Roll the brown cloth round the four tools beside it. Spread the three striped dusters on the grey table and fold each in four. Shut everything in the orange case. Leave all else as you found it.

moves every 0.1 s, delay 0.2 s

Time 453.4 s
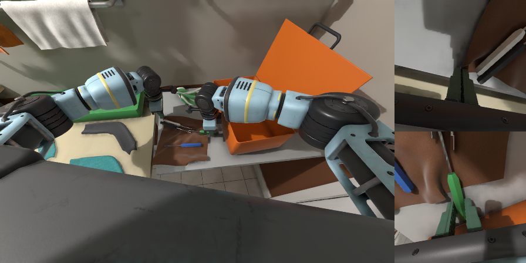C557 R518627332515599498510500600017e571552293 L455627356500600500515500401002e401562303 E509557

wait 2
R499497500
R499494500
R500490500
R500487499
R496487497501498500500e500489502
R492489495501497499500
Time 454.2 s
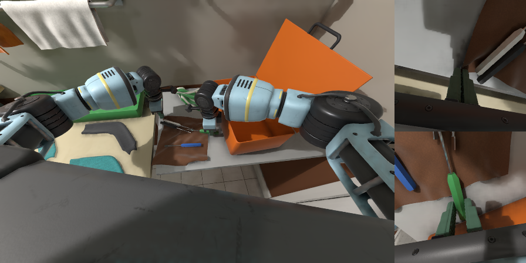C557 R518624332515599498510500600017e572550293 L455627356500600500515500401002e401562303 E509557

R487493491500495500500
R483496488500494500500
R480498488500494500500
R478500490500496500500
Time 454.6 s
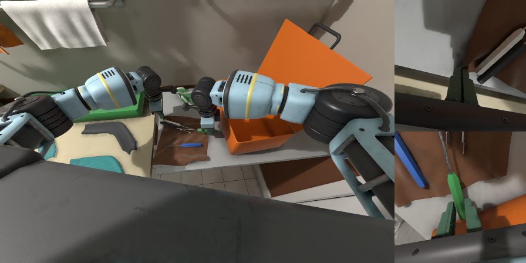C557 R513620329515599500504500600017e570547293 L455627356500600500515500401002e401562303 E509557

R477501492
R477501494500499500500
R478502495
R480503495
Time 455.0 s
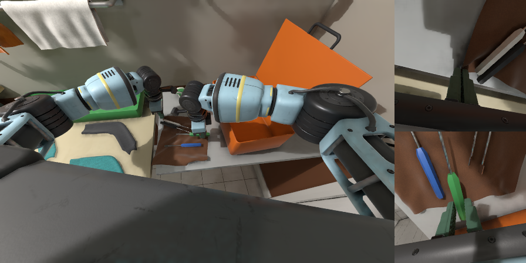C557 R504620324515599501499500600017e563548294 L455627356500600500515500401002e401562303 E509557

R485505496
R492507498
R497507499
R499505500
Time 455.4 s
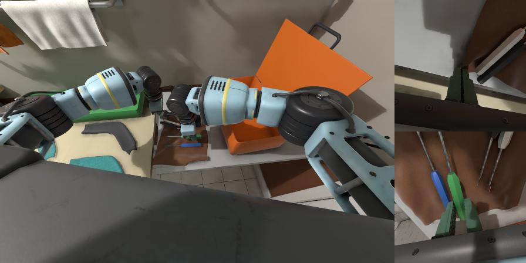C557 R496621323515599501499500600017e557550293 L455627356500600500515500401002e401562303 E509557

R500503500
hold
R500500500
hold
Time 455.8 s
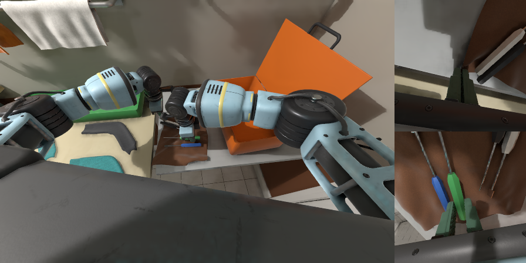C557 R496623323515599501499499600017e556551293 L455627356500600500515500401002e401562303 E509557

hold
R500501500501499500500
R500501500502498500500
R500502500503496500500e502496501
R500503500504496500500
R500504500504497500500
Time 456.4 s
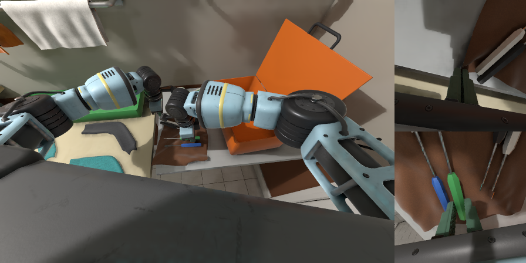C557 R496624323515599503497498600017e557550293 L455627356500600500515500401002e401562303 E509557

R500503500
R500504501
R500504501
R500503500
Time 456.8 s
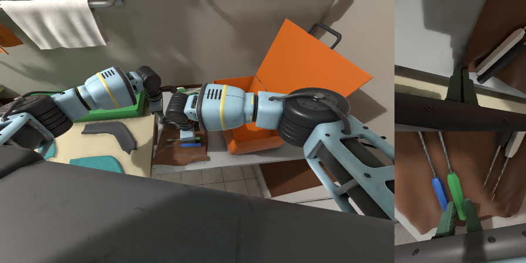C557 R496625322515599508493493600017e557550293 L455627356500600500515500401002e401562303 E509557

hold
hold
hold
hold
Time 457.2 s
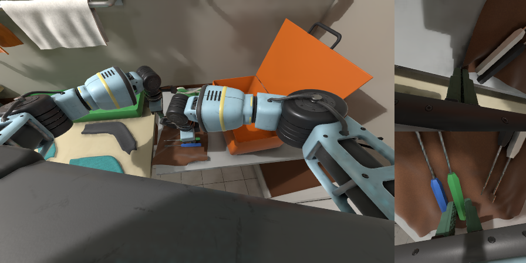C557 R496626322515599508493493600017e557551293 L455627356500600500515500401002e401562303 E509557

hold
R500500500500500500510
hold
R500500501
hold
R500500502
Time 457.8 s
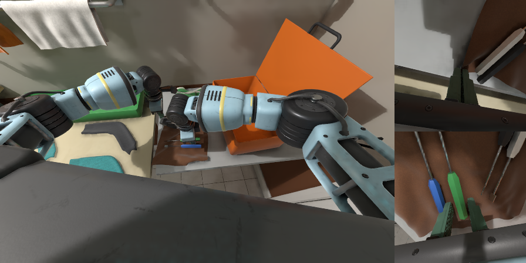C557 R496626323515599508493493600027e557551293 L455627356500600500515500401002e401562303 E509557

R500500502
hold
R499500500500499500497
R500500500500500500497
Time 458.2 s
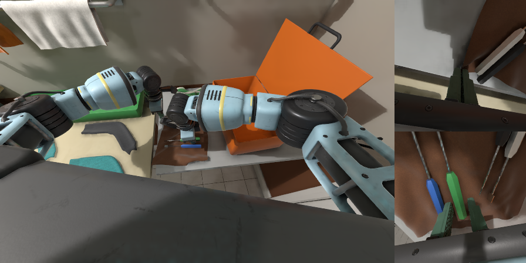C557 R496626323515599508493493600027e557551293 L455627356500600500515500401002e401562303 E509557

R500500501500500500500
hold
hold
hold
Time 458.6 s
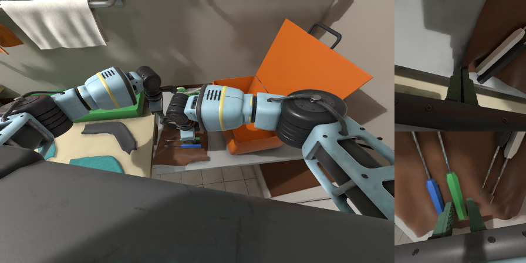C557 R496626324515599508492493599024e557551293 L455627356500600500515500401002e401562303 E509557

R500499499 L500500500500500500510
R500497499 L500500500500500500512
R500494500
R500492500500500500503 L500499500500500500510
R501490499499501502500 L500497500
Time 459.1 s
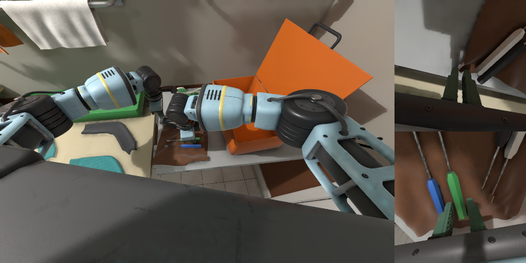C557 R496625323515599508492494599024e557550293 L455627356500600500515500401014e401562303 E509557

R502488498499503504504 L500493500500500500504
R505485497498506506500 L500488500
R507483494496509508500 L499483499500500500504
R509485492496512508500 L500484498500502500500
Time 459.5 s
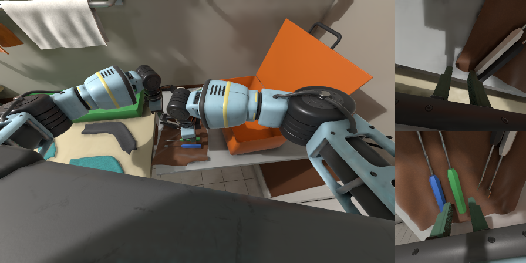C557 R496620323511599506495494600029e562548294 L455625356500600500515500401028e401560303 E509557

R510488489497514507504e525495499 L502487497500504500503
R511492487499516504500 L504491496500506500500
R513494486500517502500 L505494495500507500503
R513496485500517501500 L506497495500508500500
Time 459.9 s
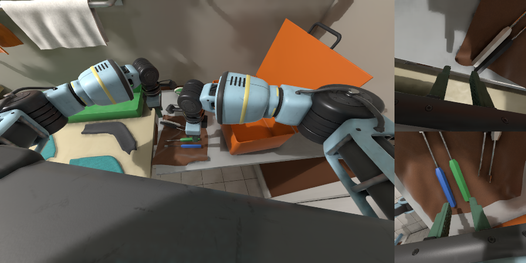C557 R500614318500600500515499599033e572546293 L455618355500600501512501401035e399558303 E509557

R513497484500518500503 L506498495499508500503
R513497484499518500500 L506498494499508500500
R513496484499517500500 L506498494500509500503
R512497484500517500500 L506498495500509500500
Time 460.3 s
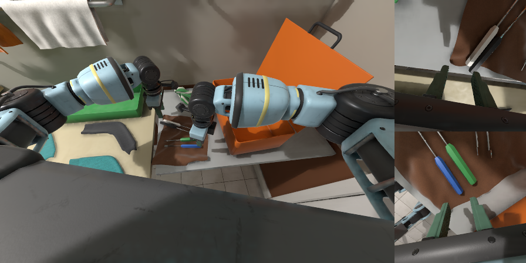C557 R506612312500600501540500591036e580546292 L458616353500600500500500400041e400558303 E509557

R512497485500518500503 L506498495500508500500
R512498486500518500500e513497496 L506499495500507500500
R510500486500517500500 L506501495500507500504
R509501487500518500500 L506502495500507500500
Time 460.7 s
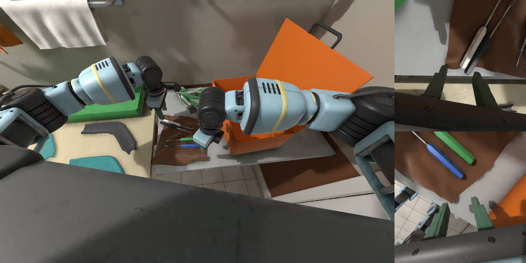C557 R511611305499600500563500578039e587546290 L461616350500600500487500401044e400558304 E509557

R508503487500518500500 L506503495500506500500
R508502488500517500500 L506503495500506500500
R508503488500518500500 L506504495500506500500
R507503489500518500500 L506503495500506500500
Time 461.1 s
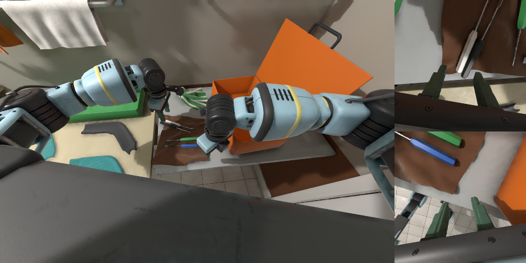C557 R515612299499600500581500558039e591548288 L463617348500600500478500403048e401558304 E509557

R507503488500517500500 L506503495500506500504
R507502489500516500500 L506503495500505500500
R507502490500515500500e507500497 L506503495500505500500
R505501492500512500500 L505503497500504500500
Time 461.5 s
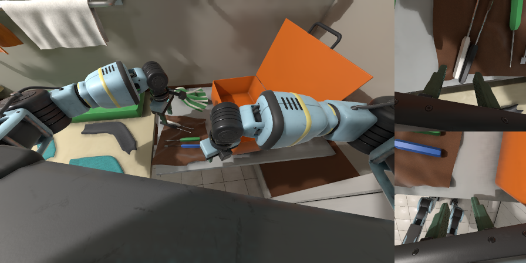C557 R518613294500600500594500535039e595550286 L466618346500600500469500405052e402559304 E509557

R503501495500508500500 L503502498500503500500
hold
hold
R500500500
